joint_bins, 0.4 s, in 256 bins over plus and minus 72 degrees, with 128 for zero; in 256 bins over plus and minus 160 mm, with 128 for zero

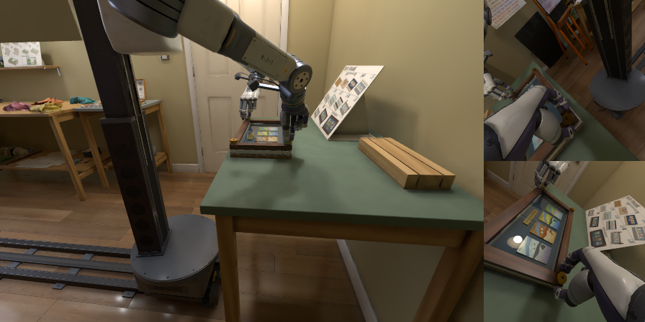R joints 45 60 -74 96 93 -40 -46, 479 -242 865, 0 0 -100, 39 92 0, 35, tips 15 22 124, 24 71 125, 7 72 125, -10 40 66, -21 40 59. L joints 62 47 -97 101 104 -54 -78, 381 132 865, 0 1 -100, 48 88 0, 34, tips 15 -22 124, 23 -71 126, 6 -72 125, -10 -41 66, -22 -40 59. Torso joints 808. Base. Camera 303 -887 1078, 4 92 -40, 100 -6 -3

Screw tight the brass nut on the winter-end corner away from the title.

135 114 131 106 147 88 65 92 128 128 128 128 128 128 128 128 128 128 128 128 128 128 128 122 141 126 146 84 161 207 91 128 128 128 128 128 128 128 128 128 128 128 128 129 129 128 128 128 128 128
